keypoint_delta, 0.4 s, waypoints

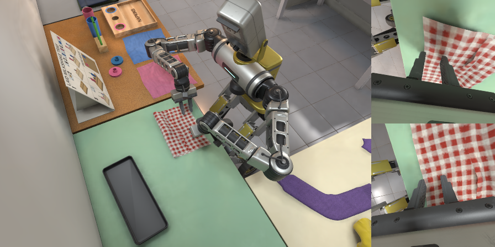R -4 997 739, 14 93 -33, -92 0 -40, 30. L 52 997 612, -14 93 33, -92 1 -40, 30. Base. Camera 1022, -1 83 55, 100 1 0

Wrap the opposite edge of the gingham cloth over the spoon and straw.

R497512499490499496509499504 L498512499508498504488499495 B500500500
